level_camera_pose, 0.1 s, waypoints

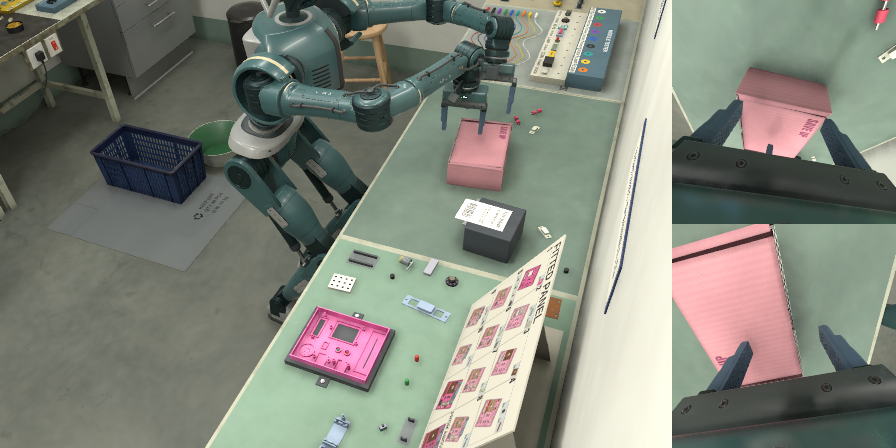R 278 976 1435, -1 100 0, -96 -1 29, 85. L 362 973 1523, -12 92 -38, 95 0 -30, 100. Base. Camera 1082, -4 67 74, 100 6 0
R570744609499600500404499529085 L591743631488592462595500470100 B500500500

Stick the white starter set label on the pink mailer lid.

R565738597527596490409529530085 L594729628492597476595500469100 B500501500
